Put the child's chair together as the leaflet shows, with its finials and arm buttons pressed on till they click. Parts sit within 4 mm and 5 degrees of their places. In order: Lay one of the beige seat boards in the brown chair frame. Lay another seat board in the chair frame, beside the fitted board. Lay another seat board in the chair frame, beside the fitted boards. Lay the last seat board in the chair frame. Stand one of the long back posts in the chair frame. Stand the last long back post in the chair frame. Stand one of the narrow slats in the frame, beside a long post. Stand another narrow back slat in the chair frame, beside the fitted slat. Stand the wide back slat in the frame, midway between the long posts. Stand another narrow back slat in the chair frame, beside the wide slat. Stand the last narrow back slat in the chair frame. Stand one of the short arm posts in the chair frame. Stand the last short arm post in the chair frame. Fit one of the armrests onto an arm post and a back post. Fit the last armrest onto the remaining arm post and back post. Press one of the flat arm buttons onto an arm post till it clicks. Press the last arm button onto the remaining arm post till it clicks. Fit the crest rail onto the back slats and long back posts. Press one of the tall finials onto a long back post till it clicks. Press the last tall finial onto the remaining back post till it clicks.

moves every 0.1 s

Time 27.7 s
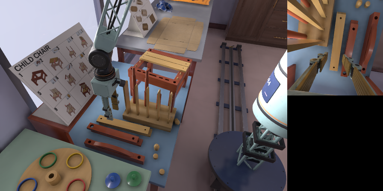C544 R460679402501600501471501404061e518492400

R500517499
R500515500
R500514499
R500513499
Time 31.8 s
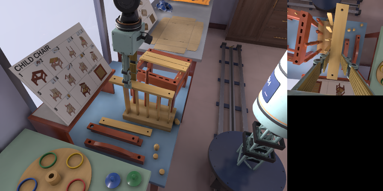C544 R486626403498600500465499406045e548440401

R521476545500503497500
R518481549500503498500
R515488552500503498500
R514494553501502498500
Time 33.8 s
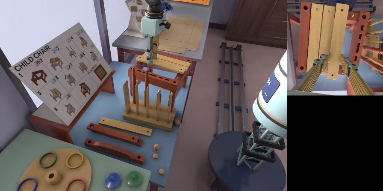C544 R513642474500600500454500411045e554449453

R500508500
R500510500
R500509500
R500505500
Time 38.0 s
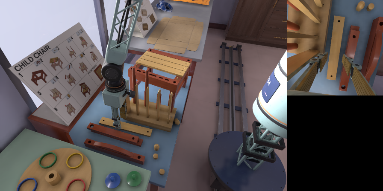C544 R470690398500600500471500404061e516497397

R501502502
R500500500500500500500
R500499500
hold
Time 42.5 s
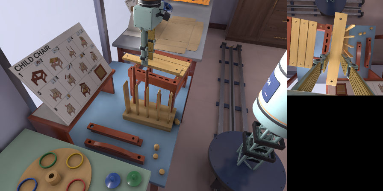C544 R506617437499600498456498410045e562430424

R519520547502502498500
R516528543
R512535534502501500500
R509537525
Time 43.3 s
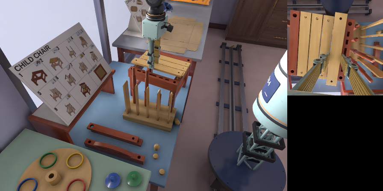C544 R514640459500600500454500411045e553445444

R500508500
hold
hold
hold
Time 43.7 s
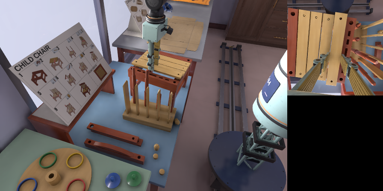C544 R514642459500600500454500411045e552447444

R500503501
R500507501500501500500
R499510500
R500509500
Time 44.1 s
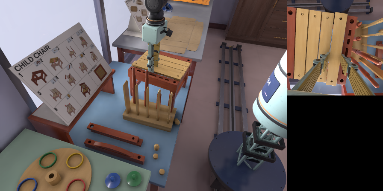C544 R514645459500600500453500412045e550449445

R500505500
hold
hold
R500500500500500500513
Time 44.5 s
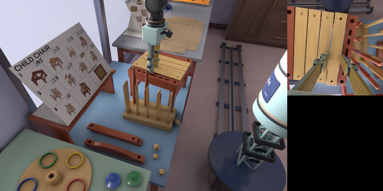C544 R514646459500600500453500412045e550450445

hold
hold
hold
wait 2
R500492499
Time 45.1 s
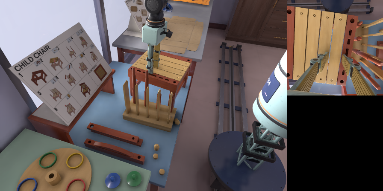C544 R514646459500600500453500412058e550450445

R499483497500500500496
R497472489
R494466480500500500490
R491462473
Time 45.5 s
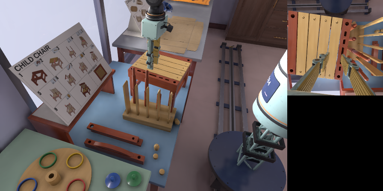C544 R513638456499600500453500412049e555442439

R489461469500500499493
R487463466
R487466464499500499497
R488479465
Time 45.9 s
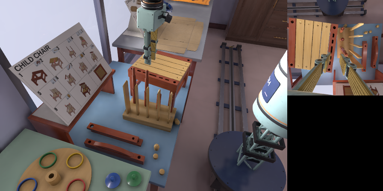C544 R508620441499600501453501412038e561431425

R489493467
R492506476
R496510487
R498507495
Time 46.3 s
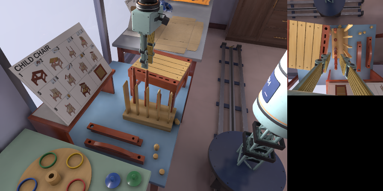C544 R504620430500600501453501412038e559431418

R500503499
hold
hold
R500508500500500500497
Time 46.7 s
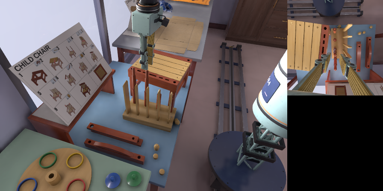C544 R504620430500600500453500412038e558432419

R501516500
R500526500
R501531500
R500534500
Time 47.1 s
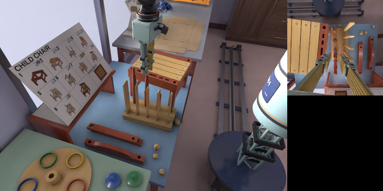C544 R505630430501600500453500412035e552438420

R500534500
R500531500
R500528500
R500521500
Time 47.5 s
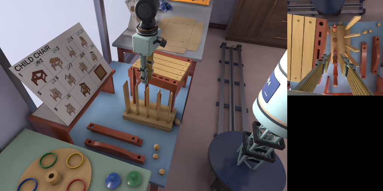C544 R505644430501600500453501412035e544449422

R500513500
R500506500
hold
hold
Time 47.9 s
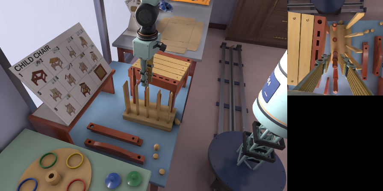C544 R505648430501600500453500412035e542452422

R500500500500500501474
hold
hold
hold
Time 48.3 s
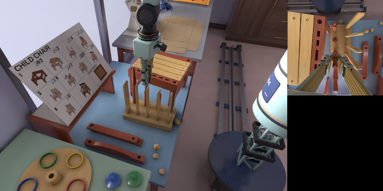C544 R505648430500600500453500412019e542451422

hold
hold
hold
hold
R500493500
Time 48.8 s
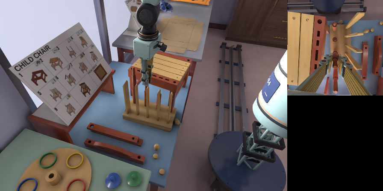C544 R505648430500600500453500412018e542451422

R500485500
R501478500
R500475500
R499468501
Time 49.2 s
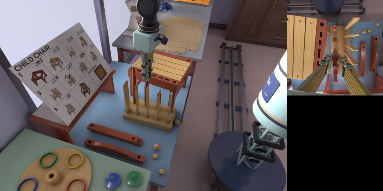C544 R505638430499600500453500412018e547445421

R498461503
R496455506
R494452509
R492451511
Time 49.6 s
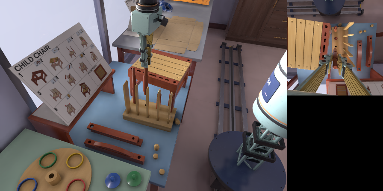C544 R503618433499600500453500412018e558432420

R491451513
R490452516
R489455520
R485459525
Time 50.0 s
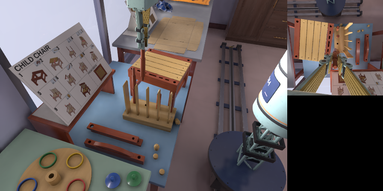C544 R499598440499600500453500412018e570422421

R481466530
R477478537
R475491540
R476504535
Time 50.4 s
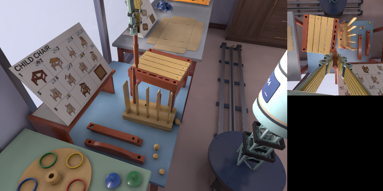C544 R489590456501600499453499412018e571423428

R480510527
R487513517
R493512509
R497508503
